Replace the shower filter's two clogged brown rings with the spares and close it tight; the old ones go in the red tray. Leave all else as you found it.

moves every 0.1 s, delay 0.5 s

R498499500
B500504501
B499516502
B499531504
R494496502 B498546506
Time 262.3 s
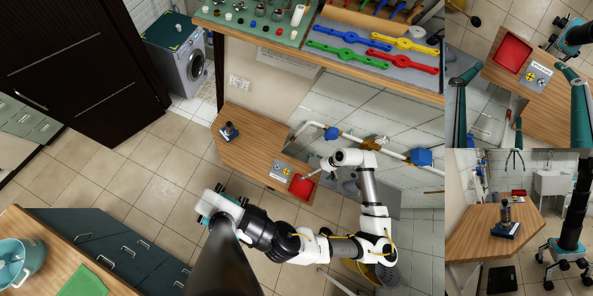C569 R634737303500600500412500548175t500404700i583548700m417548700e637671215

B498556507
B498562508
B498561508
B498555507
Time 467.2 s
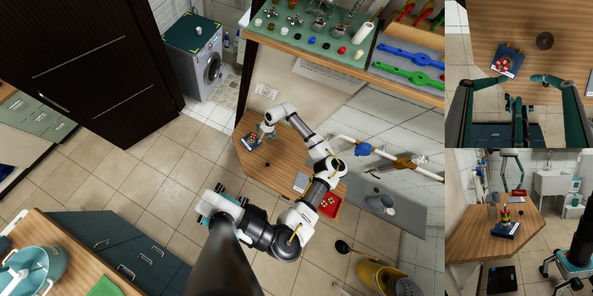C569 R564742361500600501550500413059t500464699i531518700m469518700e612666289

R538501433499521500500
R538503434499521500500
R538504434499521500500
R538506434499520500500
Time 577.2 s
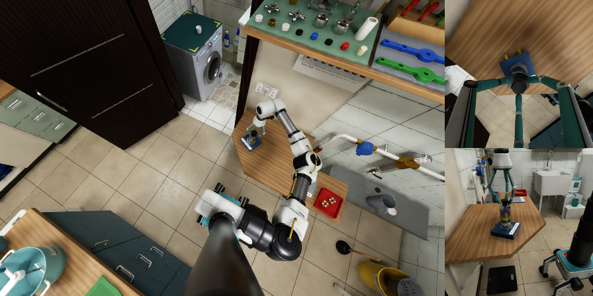C569 R554751377500600500481500402042t500473699i524514700m476513699e596679299

R498499499500425500500
R498499499500425500500
R498499499500425500500
R499499500500425500500
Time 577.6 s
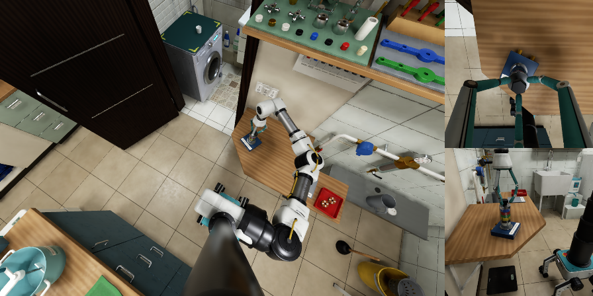C569 R554751377500600500558500419042t500473699i524514700m476513699e597676299

R499499500500425500500
R499499500500425500500e500499500
R498498499500425500500
R499499499500425500500
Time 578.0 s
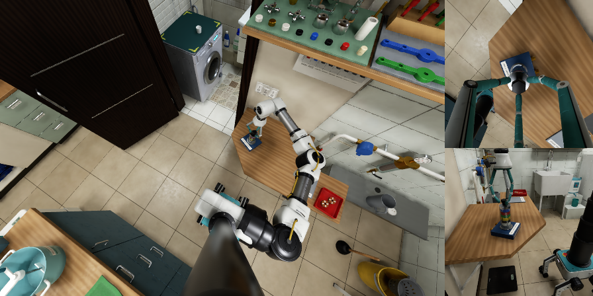C569 R554751377500600500599500487042t500473699i524514700m476513699e597674299

R499499499500425500500
R499499500500438500500
R498499500500459500500
hold
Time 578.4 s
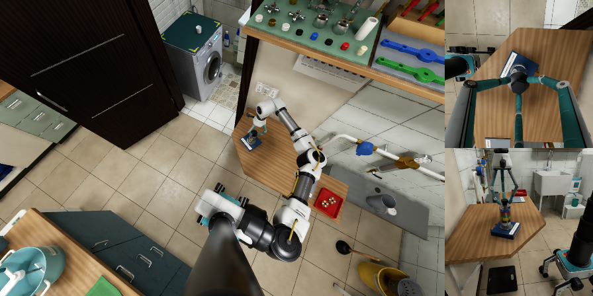C569 R554751377500600500578500563042t500473699i524514700m476513699e597672300

hold
hold
R499499499
Rt500502501i497498500m502499501
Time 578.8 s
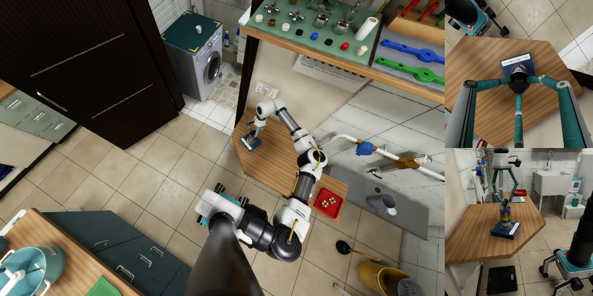C569 R554751377500600500510500599042t500473699i524514700m476513699e598671300

Rt500504501i495497500m503498501
R499499499500503499500t500504500i495497499m504498500
R499499500500510499500t500501500i499499500m501500500
R498499500500520500500t500514496i483491494m517491494
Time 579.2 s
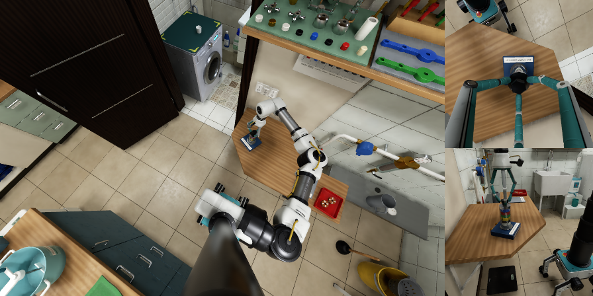C569 R554751377500600500493500600042t500473699i524514700m476513699e598671300

R498499500500538500500t500529489i464480484m535480484
R499499499500554500500t500535485i457475477m542475478
R499498499500565500500t500526490i466481484m532480485
R498498500501570500500t500523492i467483485m528481487
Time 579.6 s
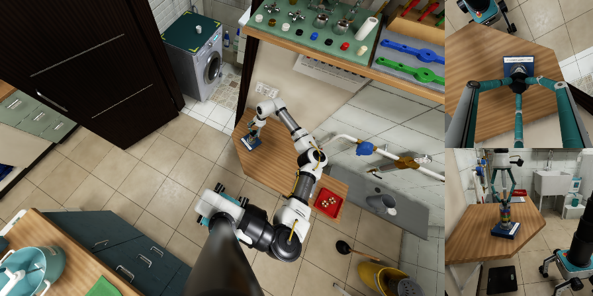C569 R554751377500600500494500600034t500477700i520511700m480512700e598671300

R498498500501572500500t500522492i467484485
R498498500500573500500i468484486m527480487
R498498500500573500500
R498498500500573500500i467484485m528480487e497508500
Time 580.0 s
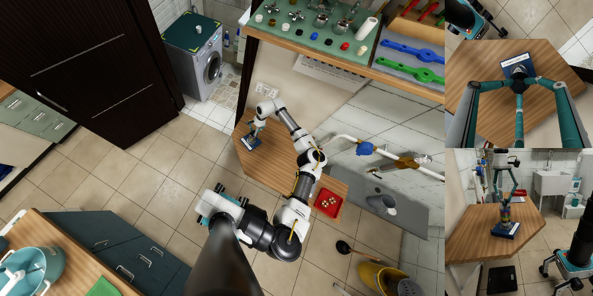C569 R554751377500600500534500594025t500481698i517508699m485511698e597671300

R498498500500573500500
R499498500500573500500t500526490i463481482m533478483
R499498500500573500500t500528490i461480481m535476482
R499498500500573500500t500528489i461480480
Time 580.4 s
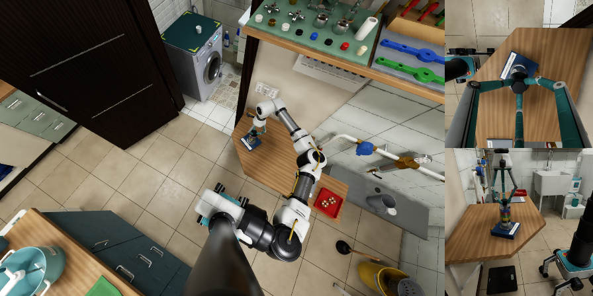C569 R554751377500600500590500543025t500481698i517509699m484511698e597673299

R499498499500573500500
R499498499500573500500t500527490i462481482m534477483
R499498499500573499500
R498498500500574499500
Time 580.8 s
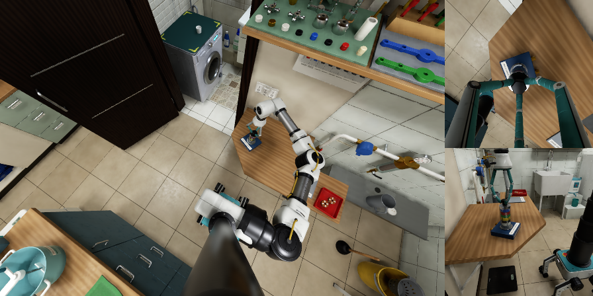C569 R554751377500600500594500467025t500481698i517509699m484511698e597675299

R498498500500574499500e497510498
R499498499501573500500t500525490i463482482m532477483
R499498499501573500500
R499498499500573500500
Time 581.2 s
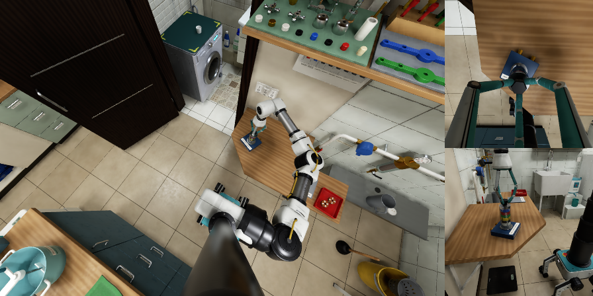C569 R554751377500600500543500410025t500481698i517509699m484510698e596677299

R498498500500573500500t500527490i461481481m534476482
R498498500500573500500t500528489i460480480m536475481
R498498500500573499500
R498498499500573499500
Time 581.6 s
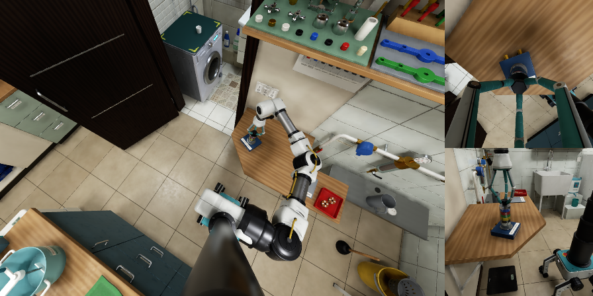C569 R554751377500600500466500406025t500481698i517509699m484510698e596679298

R498498500500573500500m535476482
R498498499501573500500
R499498500501573500500e494513499
R498498500500570499500t500527490i461481480m534476482
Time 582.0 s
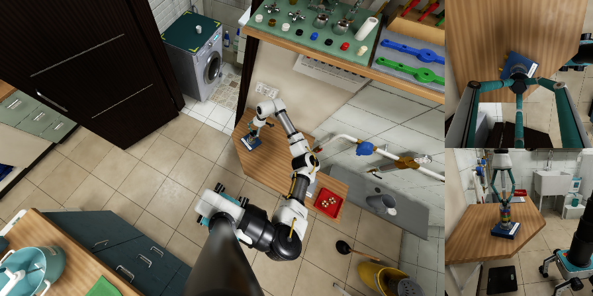C569 R554751377500600500409500458025t500481698i517509699m484510698e595682298

R498498500500551500500
R499498500500530500500
hold
Rt500528489i460481480m536476481
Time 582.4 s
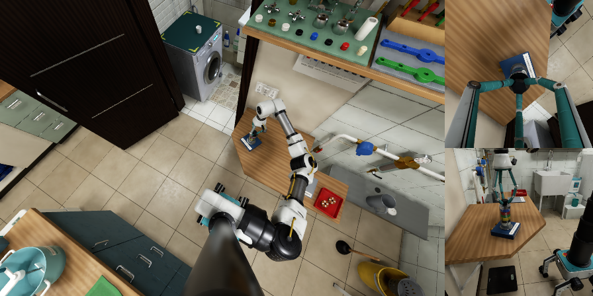C569 R554751377500600500406500535025t500481698i517509699m484510698e594685298

hold
hold
Rt500515496i479490492m519487493
R499498500500499499500t500500501i500500501m500500501
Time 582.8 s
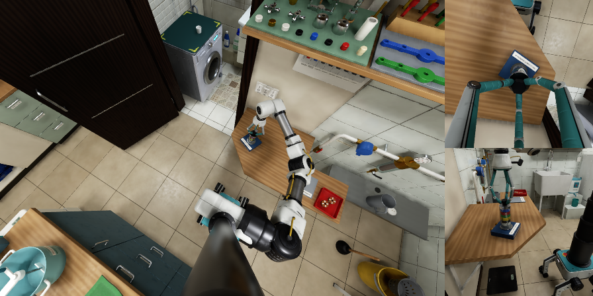C569 R554751377500600500437500578025t500481698i516509698m484510698e593688297

Rt500499500i501500500m499500500
R499499499500495499500t500499499i501501499m499501499
R499499499500476500500t500499499i500501499m499501499
R498499499500454500500t500498500i501501500m498501500
R498499499500436500500t500497500i502502500m497501500
R499499499499428500500t500497500i503501500m498501500
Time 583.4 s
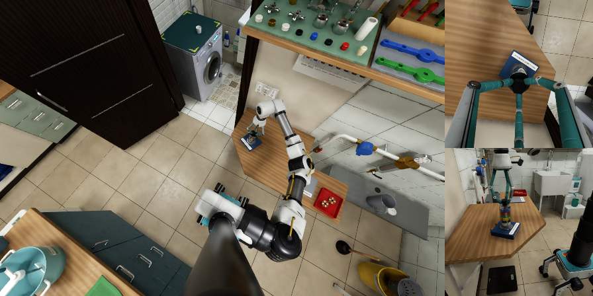C569 R554751377500600500439500579027t500480699i518509699m483510699e593688297

R499499500499425500500
R499499500499425500500i502501500m498501500
R498499500500424500500t500499501m498501501
R498499499500424500500i501501500m498501501
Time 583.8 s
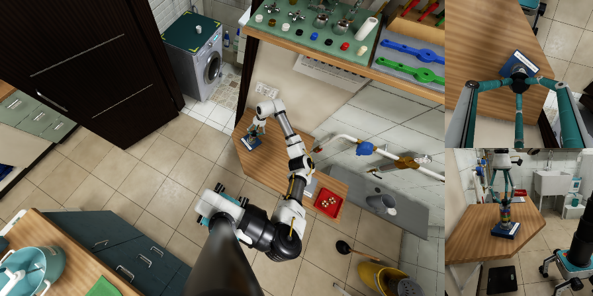C569 R554751377500600500425500566032t500477698i519511699m481512698e593687297

R499499499500424500500t500499501
R499498499500424500500m499500500
R499499500500424500500t500499500
R499499499500424500500
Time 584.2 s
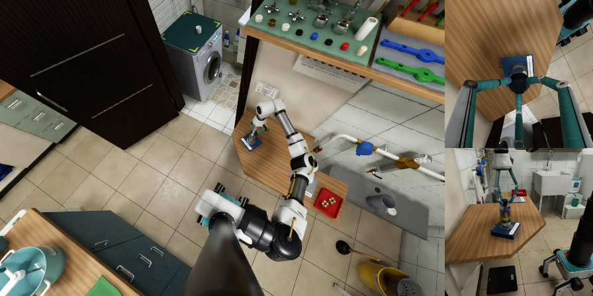C569 R554751377500600500400500493038t500474698i522513699m479513698e594683298

R499499500500424500500
R499499499500424500500e501496501
R499499499500424500500
R499499499500424500500
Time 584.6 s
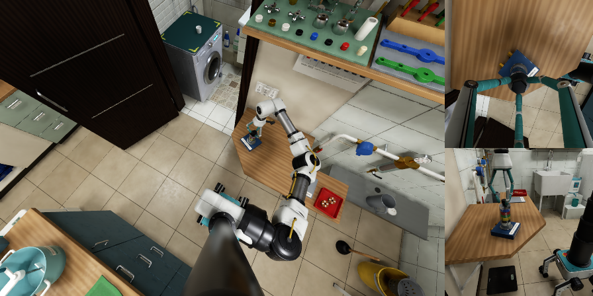C569 R554751377500600500437500422041t500473699i523513699m477514699e596680299

R498498499500423500500
R498498500500423500500
R498499500500424500500
R499499500500424500500
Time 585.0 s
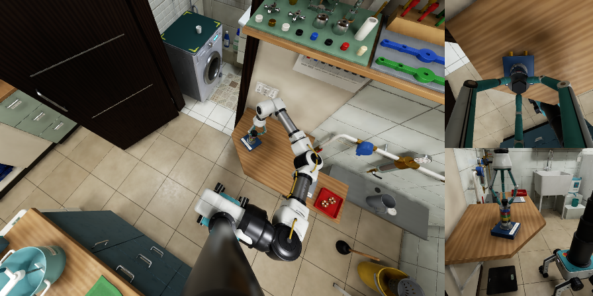C569 R554751377500600500515500401042t500472699i523513699m476514699e596677299

R499499499500424500500
R499499499500424500500
R498499499500424500500
R499499500500424500500
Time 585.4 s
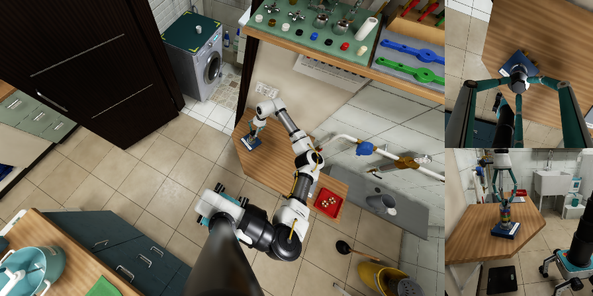C569 R554751377500600500583500444042t500472699i523513699m476514699e597676299

R499499500500424500500
R499499500500427500500
R499499500500446499500
hold
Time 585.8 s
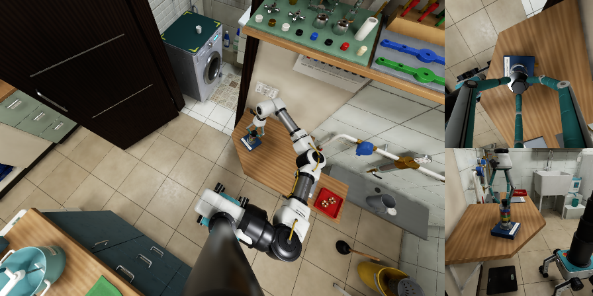C569 R554751377500600500597500522042t500472699i523513699m476514699e597673299

R498499499
hold
hold
hold
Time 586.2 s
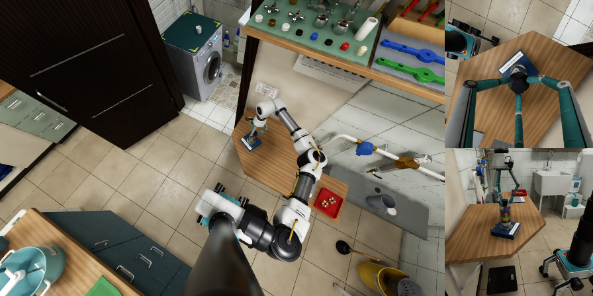C569 R554751377500600500550500586042t500472699i523513699m476514699e598672299

Rt500504500i497498500m504498500
R499499499500502500500
R499499499500510500500t500504500m504498500
R498499500500520500500t500504500i497498500m504498500
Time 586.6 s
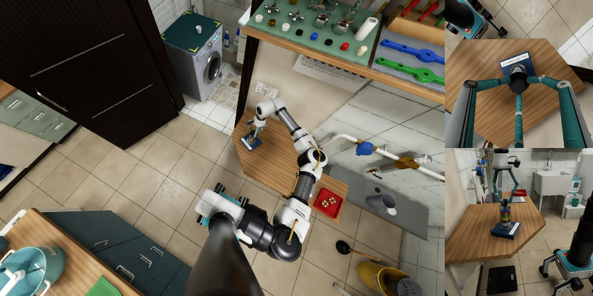C569 R554751377500600500525500597042t500472699i523513699m476514699e598671300

R498499500500538500500t500504499i495497499m506497499
R498499500500553500500t500521493i474485490m526485489e498509499
R498499500500565500500t500534486i458476479m542475478
R498498499500570500500t500530488i463480482m536477481
R498498499500572500500t500524491i469484486m530480485
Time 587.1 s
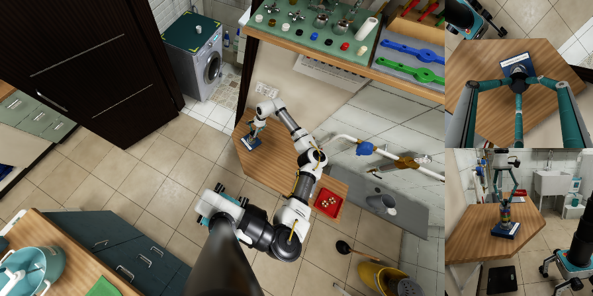C569 R554751377500600500528500596034t500476699i521512699m480512699e598671300

R499498500500572500500t500522492i470485487m528480486
R499498500501572500500
R499498500501572500500
R498498500501572500500
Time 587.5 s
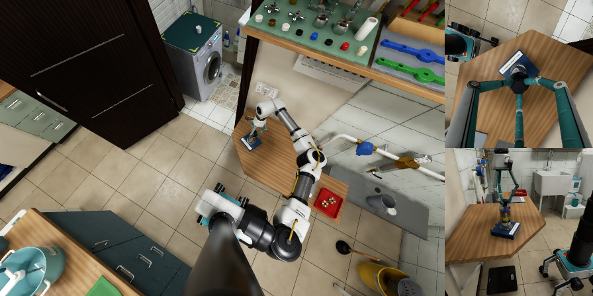C569 R554751377500600500569500572025t500481698i517508698m484511698e597673299

R498498500500572500500
R498498500500573500500t500524491i468483485m531478484
R498498500500573500500t500528489i464481482m535476481
R498498500500573500500t500531488i460479479m539473478
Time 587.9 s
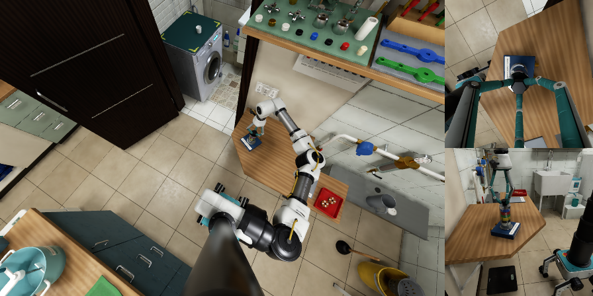C569 R554751377500600500600500503025t500481698i516509698m484510698e597674299

R499498500500572500500t500532487i458477478m541472477
R499498500500572500500m540472477
R498498500500572500500i459478478e497510498
R498498500500573499500t500531488m539473478
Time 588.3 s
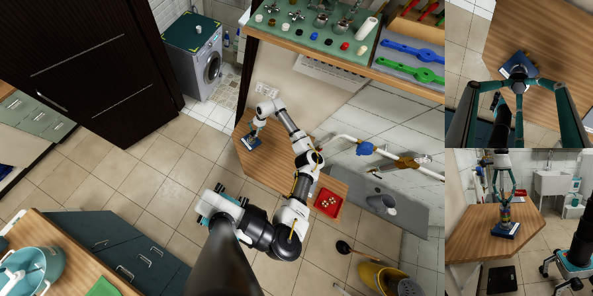C569 R554751377500600500573500432025t500481698i516509698m484510698e597676299

R498498500500573499500t500530488i460479479m538473478
R498498500500572499500
R498498500501572500500
R499498500501572500500
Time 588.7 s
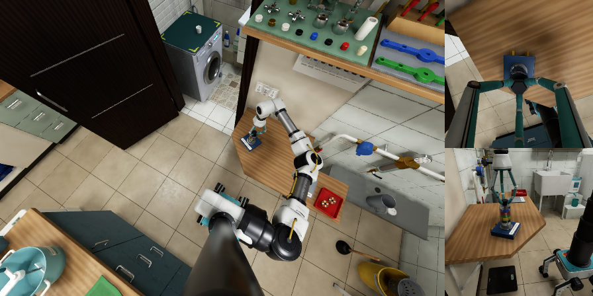C569 R554751377500600500504500400024t500482697i516509698m484510698e596678299

R499498500501570500500t500531488i459479479m538472478
R499498500500559500500
R498498500500546499500
R498498500500535499500
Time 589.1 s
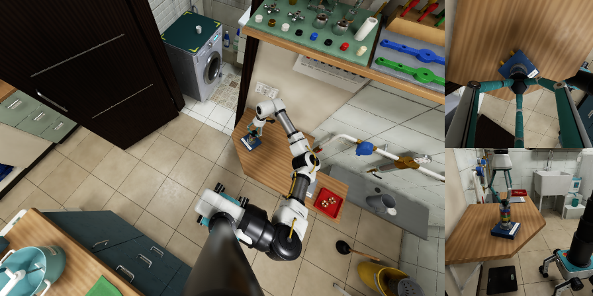C569 R554752377500600499432500427024t500481698i516509698m484510698e595681298

R499498500500530499500
R499498500500528500500
R499498500500528500500
R499498500500527500500
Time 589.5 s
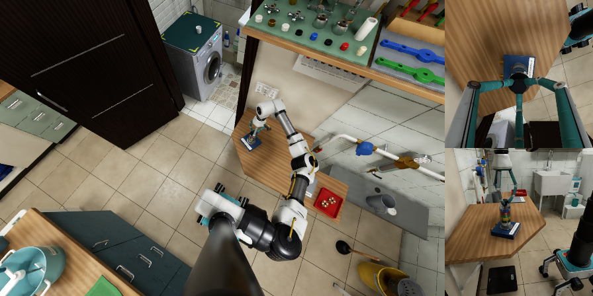C569 R554752377500600500400500492024t500481698i516509698m484510698e595684298

R499498500500527500500t500530488i460480479m537472479
R499498500500527500500
R499498500500527499500
R499498500500527499500t500531488i459479479m538472478e497506499
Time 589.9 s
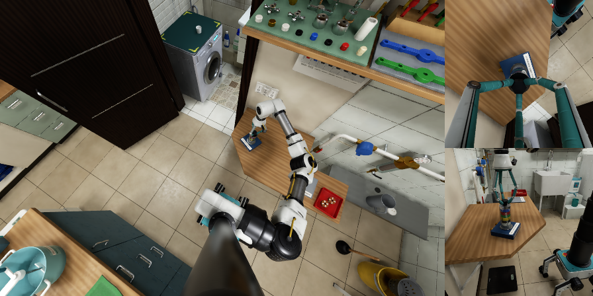C569 R554752377500600500404500529024t500481698i516509698m484510698e594685298

R499498500500526499500t500532487i458479477m539472477
R499498500500519500500
R499498499500511500500
hold
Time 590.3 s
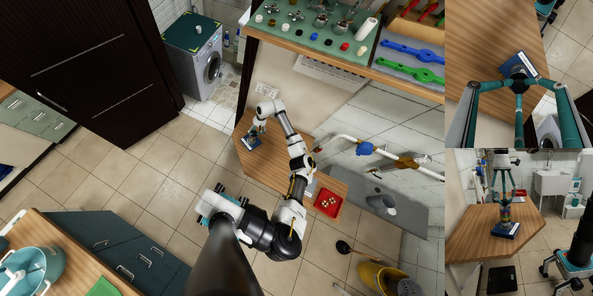C569 R554752377500600500417500556024t500481698i516509698m484510698e594686298

Ri457479477m540471476
hold
hold
Rt500517495i477488491m522484491
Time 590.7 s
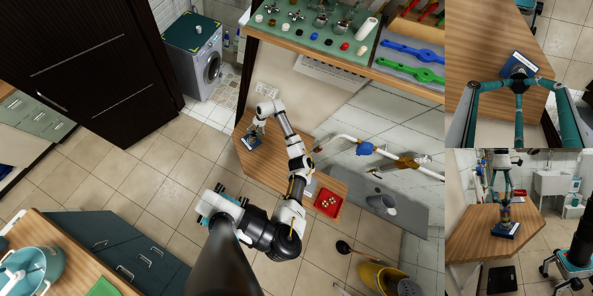C569 R554751377500600500435500576024t500481698i516509698m484510698e593688297

R499498500500499500500t500499500i500500501m501500500
Ri501500500m499500500
R499498500500495500500t500499500i501501500m499501500
R499499499500477499500t500499499i501501499m499501499
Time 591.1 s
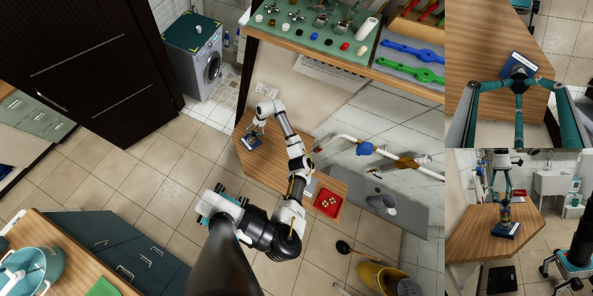C569 R554751377500600500438500579024t500481698i516509698m484510698e593688297

R499499499500455499500t500498500m498501500
R498499499500437499500t500497500i502501500m498501500
R498499499500429500500t500498500i502501500
R498499499500426500500
R499499499500425500500t500501500
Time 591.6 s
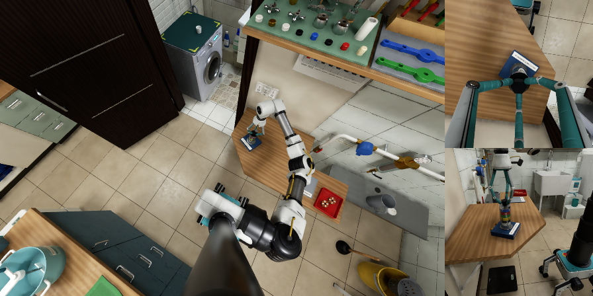C569 R554751377500600500436500577030t500478698i519510699m482511699e593688297

R499498500500424500500t500499501i502501500m497501500
R498499500499424500500t500498502i503501501
R499499500500424500500t500497501m497502501
R499499500500425500500i502501501
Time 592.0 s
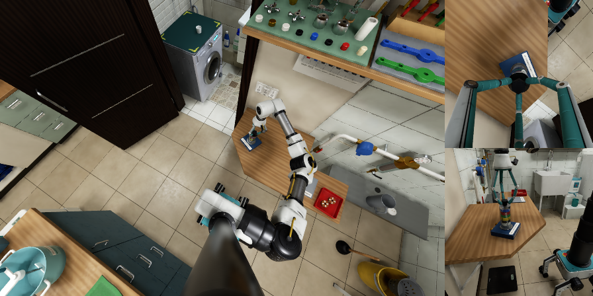C569 R554751377500600500403500524035t500475698i521512698m480512699e594685298

R499499499500425500500
R499499499500425500500
R499499499500424500500e501495501
R498499499500424500500
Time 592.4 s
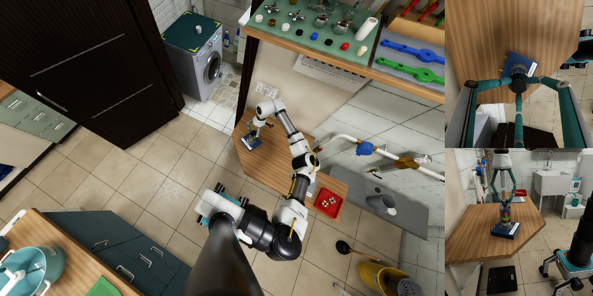C569 R554751377500600500416500445039t500474699i523513699m477513699e595682298

R498499499500424500500
R498499499500428500500
R499499500500447500500
R499498500
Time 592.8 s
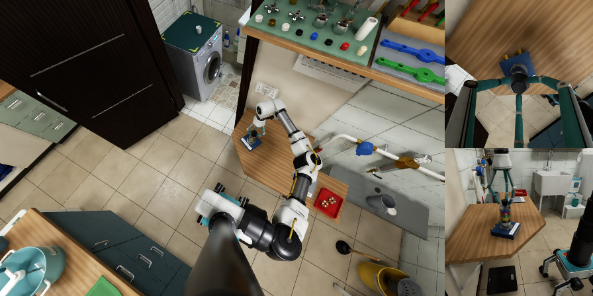C569 R554751377500600500483500402042t500473699i524514699m476514700e596678299

hold
hold
hold
hold
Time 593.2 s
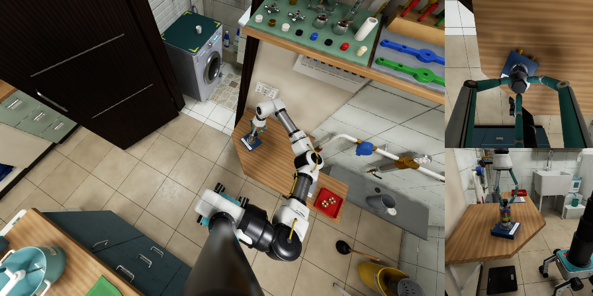C569 R554751377500600500559500419042t500473699i524514699m476514700e597677299

Rt500504501i496498500m505497500
R499499499500502500500
R499499499500510500500t500505500i496498500m505497500
R499499499500518500500t500502499m502499499
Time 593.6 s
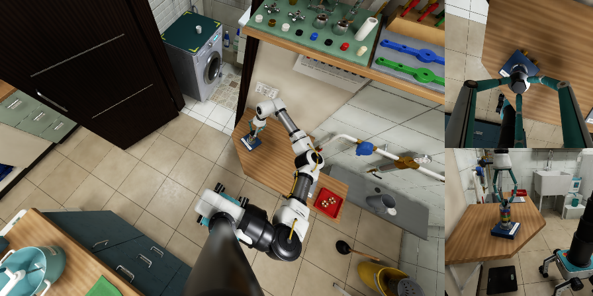C569 R554751377500600500572500431042t500473699i524514699m476514700e597676299

R498499499500524500500t500513496i485491495m515491495
R498499500500527499500t500502500i498499500m502498500
R498499500500528499500t500506498i490495497m509494497
R499499500500529499500t500527490i465482484m532479484
R499499500500529500500t500545477i444470464m553467464
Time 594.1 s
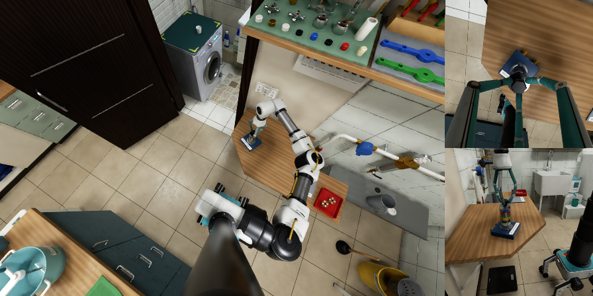C569 R554751377500600500569500427032t500478700i520511699m481511700e597676299

R499499499501529500500t500549474i438468457m558464457
R499498499501529500500m557463458
R499498499500529500500i437468456m556461457
R500498499500529500500m555461458
